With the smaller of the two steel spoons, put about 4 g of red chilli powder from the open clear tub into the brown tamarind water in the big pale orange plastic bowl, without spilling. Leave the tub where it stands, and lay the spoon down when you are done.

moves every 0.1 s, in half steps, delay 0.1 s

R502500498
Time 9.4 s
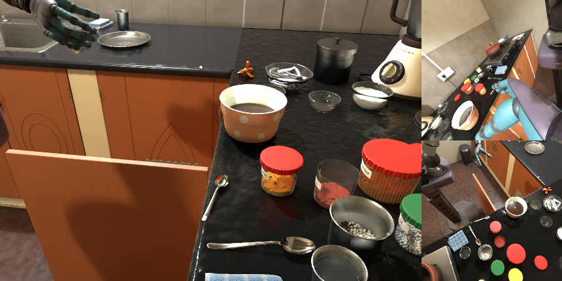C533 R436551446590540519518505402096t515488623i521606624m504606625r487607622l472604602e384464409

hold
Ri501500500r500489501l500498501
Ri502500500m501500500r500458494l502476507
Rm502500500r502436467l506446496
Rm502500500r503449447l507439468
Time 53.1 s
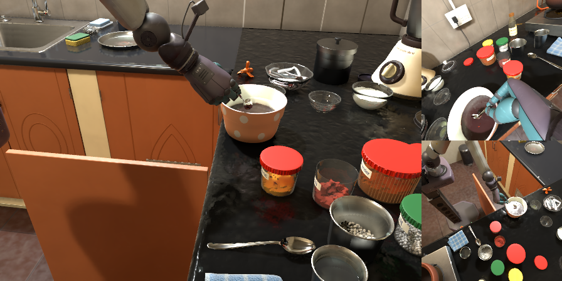C533 R517586437551562560560525424000t515538624i517550625m506545563r490543556l478542551e417482423

hold
hold
hold
hold
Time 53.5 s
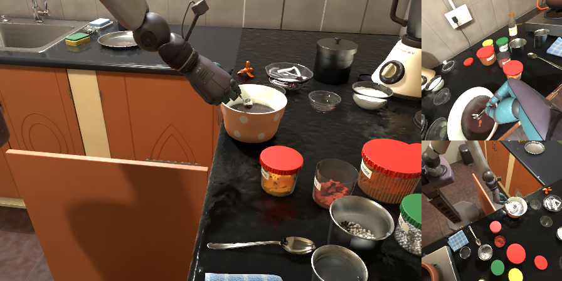C533 R517586437551562560560525424000t515538624i517550625m506545563r490543556l478542551e417482423

hold
hold
hold
hold
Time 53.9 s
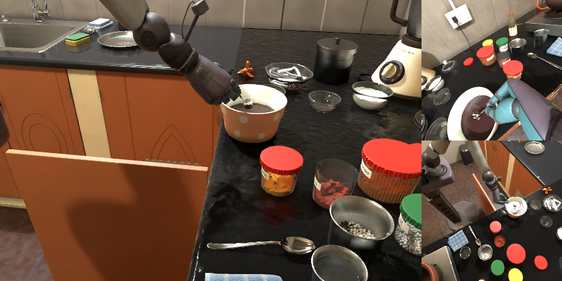C533 R517586437551562560560525424000t515538624i517550625m506545563r490543556l478542551e417482423

hold
hold
hold
hold
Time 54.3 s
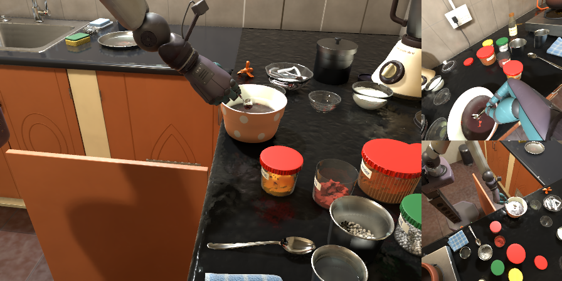C533 R517586437551562560560525424000t515538624i517550625m506545563r490543556l478542551e417482423

hold
hold
hold
hold
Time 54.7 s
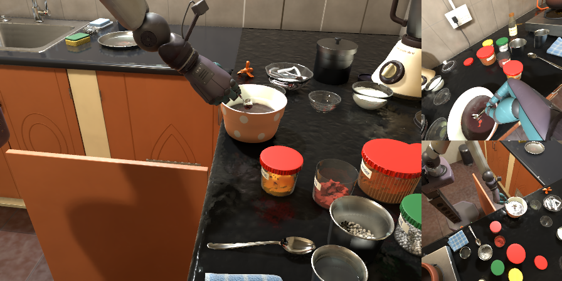C533 R517586437551562560560525424000t515538624i517550625m506545563r490543556l478542551e417482423

hold
hold
hold
hold
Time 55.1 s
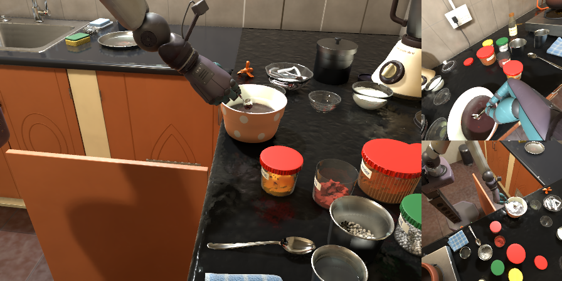C533 R517586437551562560560525424000t515538624i517550625m506545563r490543556l478542551e417482423

hold
hold
hold
hold
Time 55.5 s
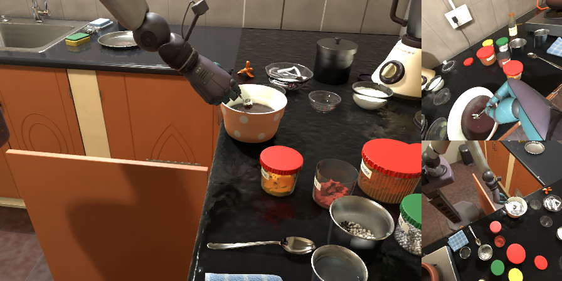C533 R517586437551562560560525424000t515538624i517550625m506545563r490543556l478542551e417482423

hold
hold
hold
hold
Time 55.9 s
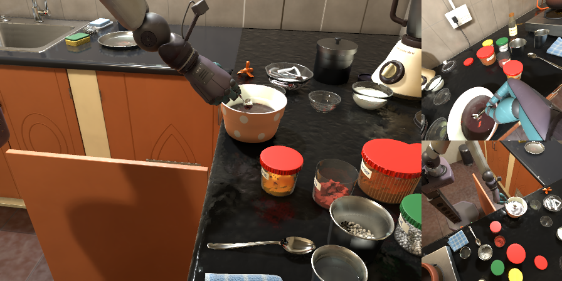C533 R517586437551562560560525424000t515538624i517550625m506545563r490543556l478542551e417482423

hold
hold
hold
hold
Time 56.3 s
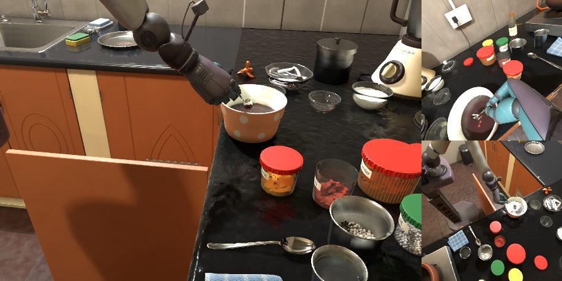C533 R517586437551562560560525424000t515538624i517550625m506545563r490543556l478542551e417482423

hold
hold
hold
hold
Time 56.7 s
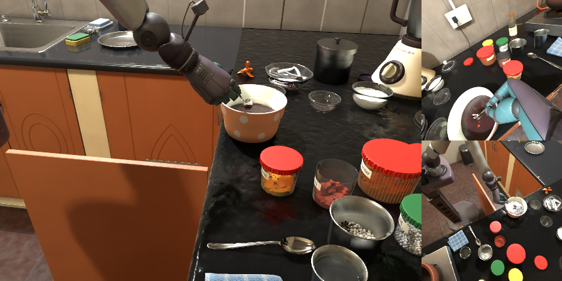C533 R517586437551562560560525424000t515538624i517550625m506545563r490543556l478542551e417482423

hold
hold
hold
hold
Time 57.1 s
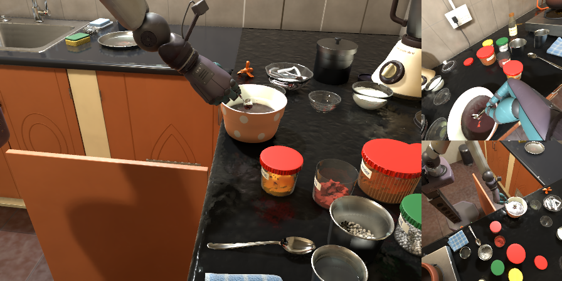C533 R517586437551562560560525424000t515538624i517550625m506545563r490543556l478542551e417482423

hold
hold
hold
hold
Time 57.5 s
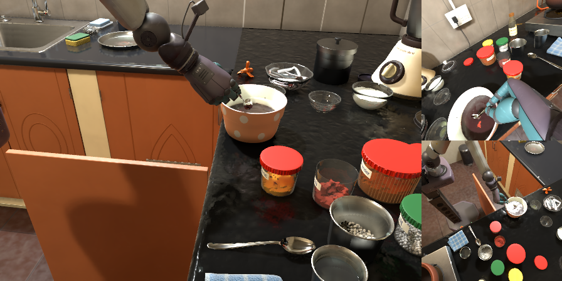C533 R517586437551562560560525424000t515538624i517550625m506545563r490543556l478542551e417482423

hold
hold
hold
hold
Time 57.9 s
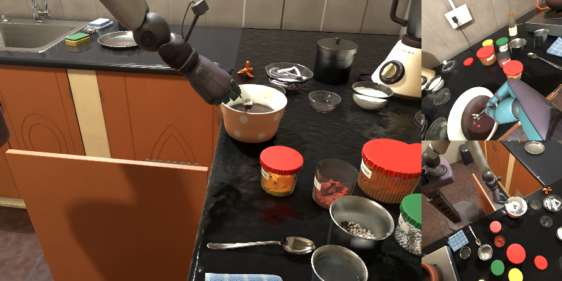C533 R517586437551562560560525424000t515538624i517550625m506545563r490543556l478542551e417482423

hold
hold
hold
hold
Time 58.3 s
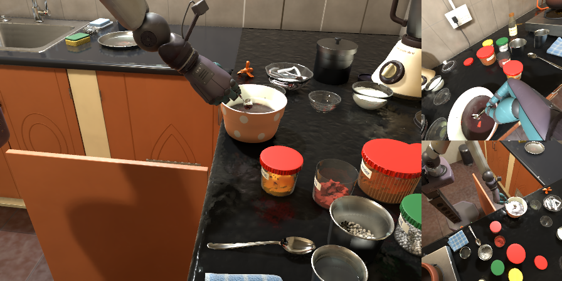C533 R517586437551562560560525424000t515538624i517550625m506545563r490543556l478542551e417482423

R492482495504512502500
R483464491508526501500
R479448489510534503500e347600610
R481436491514538503500
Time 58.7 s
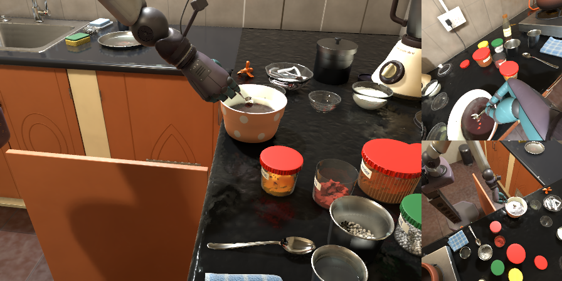C533 R516583435556561556552528419000t515538624i517550625m506545563r490543556l478542551e410484428

R487434489514540505500
R493442482512542507500
R500454470511540513500
R510464461511538517500
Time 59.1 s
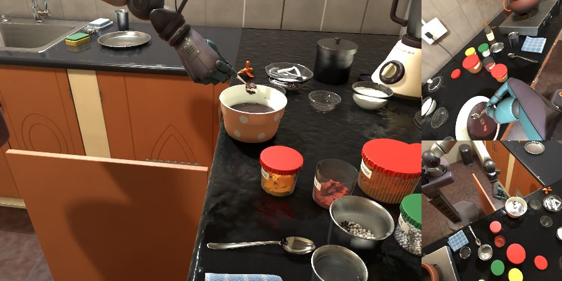C533 R514574434565559548533535413000t515538624i517550625m506545563r490543556l478542551e388505443

R519468453513536521500
R529472448513534523500
R538474441514532527500
R544478437514530529500
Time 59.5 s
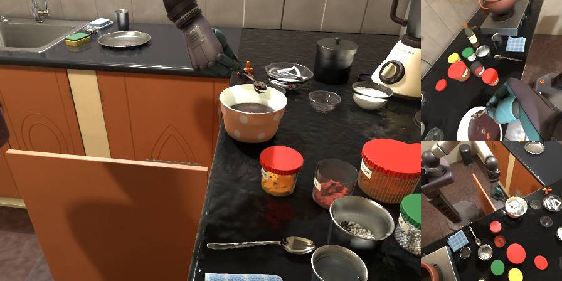C533 R518567425567565537505546411000t515538624i517550625m506545563r490543556l478542551e392508444

R548480433514530529500
R550482431512532527500
R552484429510532527500
R551488427508534526500
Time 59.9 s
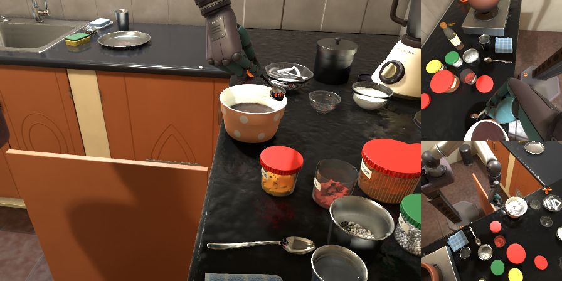C533 R525565415562572531483551416000t515538624i517550625m506545563r490543556l478542551e410504440

R551494427508536524500
R549498427503536520500
R549504427501538518500
R551508427499538518500
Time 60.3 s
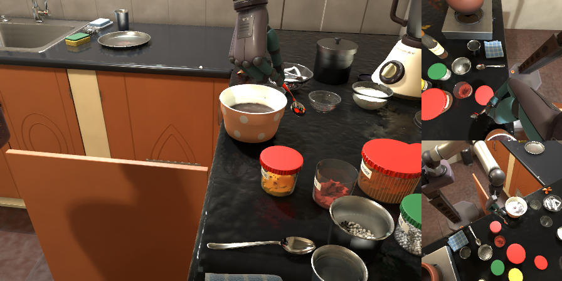C533 R535564400556581519455549426000t515538624i517550625m506545563r490543556l478542551e429505432

R551512427499538518500
R553516424499538516500
R551520427497538516500
R551522427495538514500
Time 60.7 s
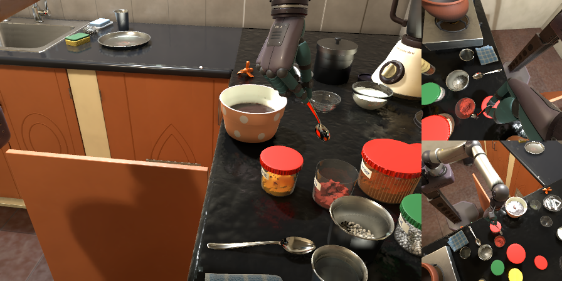C533 R545567386549587506433542439000t515538624i517550625m506545563r490543556l478542551e447511420

R536518444497528510500
hold
R503500492
R498498500500500500500
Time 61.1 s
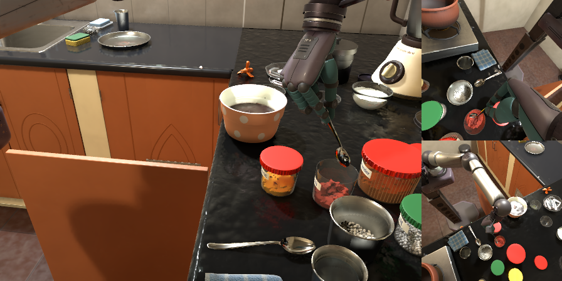C533 R551570377544590497422537449000t515538624i517550625m506545563r490543556l478542551e461518406

hold
hold
hold
hold
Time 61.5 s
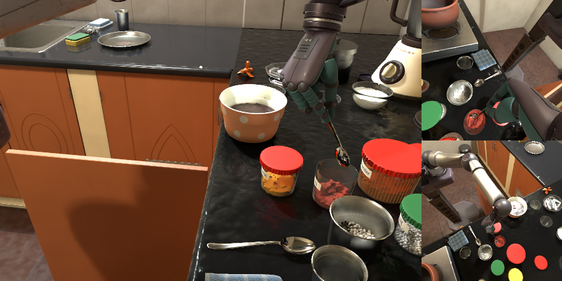C533 R551570377544590497422536449000t515538624i517550625m506545563r490543556l478542551e461518405

hold
hold
hold
hold
